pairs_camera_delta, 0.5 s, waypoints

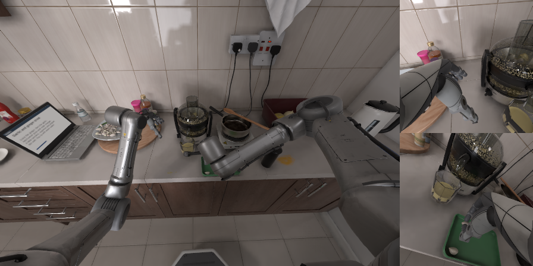R 32 127 664, 0 73 69, 9 -68 72, 1, tips 17 37 123, 19 61 124, 7 47 74, -11 44 66. L -208 -27 710, 49 56 67, 20 67 -71, 101, tips 9 7 134, 25 -110 136, 6 -110 136, -11 -110 132. Base. Head -3 43. Camera 598, 0 -73 -68

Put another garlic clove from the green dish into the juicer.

R: position x=-23 y=-180 z=-54 rotation rx=+0.1 ry=-3.4 rz=-3.3 grip=-1 thumb thumb_x=+0 thumb_y=+3 thumb_z=-2 index index_x=+0 index_y=-3 index_z=-1 middle middle_x=+0 middle_y=+0 middle_z=+0 ring ring_x=+0 ring_y=+0 ring_z=+0 | L: position x=+0 y=+0 z=+0 grip=-1 thumb thumb_x=+0 thumb_y=+1 thumb_z=+0 index index_x=+0 index_y=+0 index_z=+0 middle middle_x=+0 middle_y=-1 middle_z=+0 ring ring_x=+0 ring_y=+0 ring_z=+0 | base forward=+0 left=+0 turn_left=+0.0
